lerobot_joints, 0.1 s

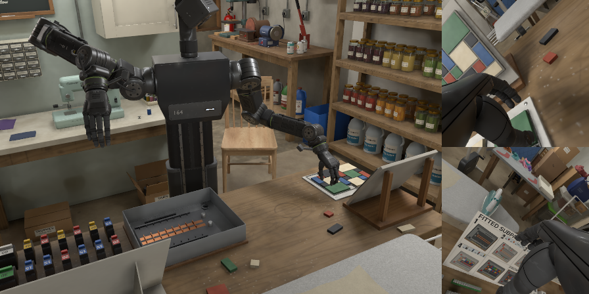R joints -13 128 23 116 100 -51 46, 490 -287 461, 0 0 -100, 100 0 0, 81, tips 13 -10 103, 18 89 104, 3 90 105, -11 90 102, -24 88 86. L joints -45 13 48 115 51 -49 -19, 213 503 64, 6 2 -100, -94 -34 -6, 43, tips 13 -11 105, 20 -67 105, 5 -67 105, -8 -34 55, -18 -33 50. Torso joints 848. Base. Camera 1478 -191 837, -90 19 -41, 22 98 -3
{"right_j1.pos": -13.1, "right_j2.pos": 127.9, "right_j3.pos": 22.9, "right_j4.pos": 115.9, "right_j5.pos": 99.8, "right_j6.pos": -51.0, "right_j7.pos": 46.1, "right_grip.pos": 100, "right_thumb_x.pos": 12.6, "right_thumb_y.pos": -10.4, "right_thumb_z.pos": 103.3, "right_index_x.pos": 17.7, "right_index_y.pos": 89.0, "right_index_z.pos": 104.3, "right_middle_x.pos": 3.3, "right_middle_y.pos": 89.6, "right_middle_z.pos": 105.3, "right_ring_x.pos": -10.5, "right_ring_y.pos": 89.9, "right_ring_z.pos": 102.2, "right_little_x.pos": -23.7, "right_little_y.pos": 87.8, "right_little_z.pos": 85.8, "left_j1.pos": -44.9, "left_j2.pos": 13.0, "left_j3.pos": 47.8, "left_j4.pos": 115.1, "left_j5.pos": 51.1, "left_j6.pos": -49.2, "left_j7.pos": -19.0, "left_grip.pos": 54, "left_thumb_x.pos": 12.9, "left_thumb_y.pos": -11.1, "left_thumb_z.pos": 104.6, "left_index_x.pos": 20.1, "left_index_y.pos": -66.9, "left_index_z.pos": 105.4, "left_middle_x.pos": 5.3, "left_middle_y.pos": -67.0, "left_middle_z.pos": 105.4, "left_ring_x.pos": -8.0, "left_ring_y.pos": -33.7, "left_ring_z.pos": 55.1, "left_little_x.pos": -17.7, "left_little_y.pos": -32.8, "left_little_z.pos": 50.2, "t1.pos": 847.6, "forward.pos": 0.0, "left.pos": 0.0, "turn_left.pos": 0.0}

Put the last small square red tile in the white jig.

{"right_j1.pos": -13.2, "right_j2.pos": 127.8, "right_j3.pos": 22.9, "right_j4.pos": 116.0, "right_j5.pos": 99.7, "right_j6.pos": -50.9, "right_j7.pos": 46.2, "right_grip.pos": 100, "right_thumb_x.pos": 12.5, "right_thumb_y.pos": -10.3, "right_thumb_z.pos": 103.3, "right_index_x.pos": 17.8, "right_index_y.pos": 89.0, "right_index_z.pos": 104.3, "right_middle_x.pos": 3.3, "right_middle_y.pos": 89.6, "right_middle_z.pos": 105.3, "right_ring_x.pos": -10.6, "right_ring_y.pos": 89.9, "right_ring_z.pos": 102.2, "right_little_x.pos": -23.7, "right_little_y.pos": 87.8, "right_little_z.pos": 85.8, "left_j1.pos": -32.1, "left_j2.pos": 11.5, "left_j3.pos": 40.0, "left_j4.pos": 117.6, "left_j5.pos": 31.5, "left_j6.pos": -57.8, "left_j7.pos": -5.3, "left_grip.pos": 48, "left_thumb_x.pos": 12.9, "left_thumb_y.pos": -15.5, "left_thumb_z.pos": 104.1, "left_index_x.pos": 20.1, "left_index_y.pos": -65.1, "left_index_z.pos": 105.4, "left_middle_x.pos": 5.3, "left_middle_y.pos": -65.2, "left_middle_z.pos": 105.4, "left_ring_x.pos": -8.1, "left_ring_y.pos": -33.8, "left_ring_z.pos": 55.1, "left_little_x.pos": -17.9, "left_little_y.pos": -32.9, "left_little_z.pos": 50.1, "t1.pos": 848.5, "forward.pos": 0.0, "left.pos": 0.0, "turn_left.pos": 0.0}
